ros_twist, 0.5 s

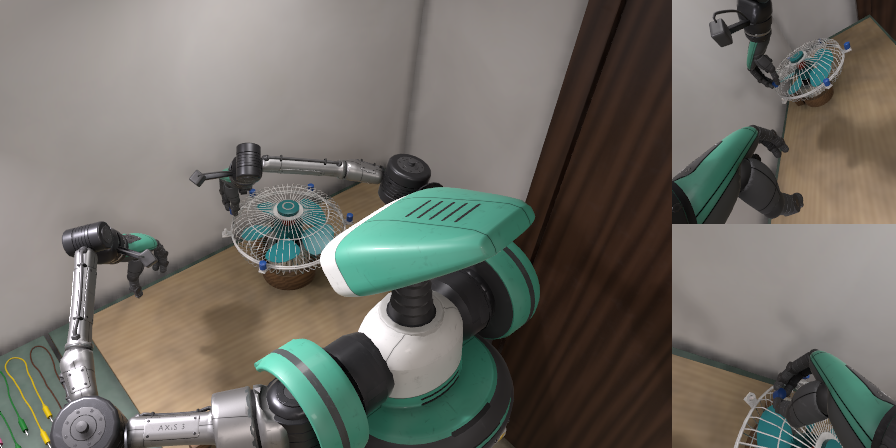R 615 -19 233, 0 1 -100, 96 -28 0, 6, tips 15 36 124, 24 57 125, 6 57 125, -10 43 56, -22 42 51. L 528 235 234, 0 0 -100, -51 86 0, 60, tips 15 -9 125, 24 -84 126, 7 -84 125, -10 -40 66, -21 -40 59. Base. Camera -348 515 1159, 56 -49 -67, -64 -77 4

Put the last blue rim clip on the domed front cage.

right_twist: {linear: {x: -0.002, y: 0.039, z: -0.046}, angular: {x: 0.00, y: 0.00, z: 0.00}}
right_gripper: {position: 0.000}
right_thumb: {thumb_x: 0.000, thumb_y: 0.000, thumb_z: 0.000}
right_index: {index_x: 0.000, index_y: 0.000, index_z: 0.000}
right_middle: {middle_x: 0.000, middle_y: 0.000, middle_z: 0.000}
right_ring: {ring_x: 0.000, ring_y: 0.000, ring_z: 0.000}
right_little: {little_x: 0.000, little_y: 0.000, little_z: 0.000}
left_twist: {linear: {x: 0.000, y: 0.000, z: 0.000}, angular: {x: 0.00, y: 0.00, z: 0.00}}
left_gripper: {position: 0.060}
left_thumb: {thumb_x: 0.000, thumb_y: 0.000, thumb_z: 0.000}
left_index: {index_x: 0.000, index_y: 0.000, index_z: 0.000}
left_middle: {middle_x: 0.000, middle_y: 0.000, middle_z: 0.000}
left_ring: {ring_x: 0.000, ring_y: 0.000, ring_z: 0.000}
left_little: {little_x: 0.000, little_y: 0.000, little_z: 0.000}
cmd_vel: {linear: {x: 0.000, y: 0.000}, angular: {z: 0.000}}
